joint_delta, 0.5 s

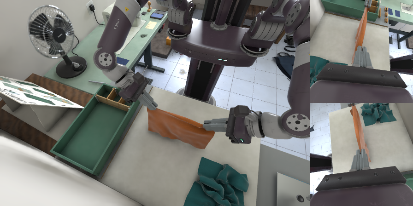R joints 10 43 3 78 -134 -69 -119, 556 -126 186, 4 67 -74, 100 -6 0, 2. L joints 7 31 37 52 -129 -75 -117, 555 78 184, 0 -75 -66, -100 -1 1, 3. Torso joints 694. Base. Camera 814 15 657, -49 -25 -84, -39 92 -4

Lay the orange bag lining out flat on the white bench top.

R532449584722602633258499 L510362697641541619328499 B500500500
